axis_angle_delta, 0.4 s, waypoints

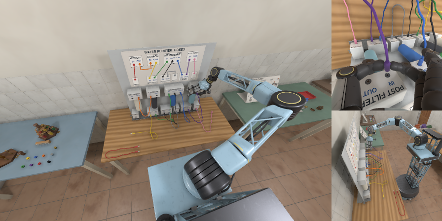R 720 -331 1159, 22 35 -91, 12 92 38, 9, tips 0 -16 159, 30 94 177, 0 16 158, -30 94 176. Base. Head -16 50. Camera 14 182 1887, 62 -18 -77, -28 -96 0

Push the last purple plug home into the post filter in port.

position: 1.4 0.5 -0.8; rotation: -0.16 -0.58 -0.80 4.7; gripper: 0.0; thumb: 0.0 0.9 -0.5; index: 0.0 0.0 0.0; middle: 0.0 -1.2 -0.6; ring: 0.0 0.0 0.0
base: 0.0 0.0 0.0
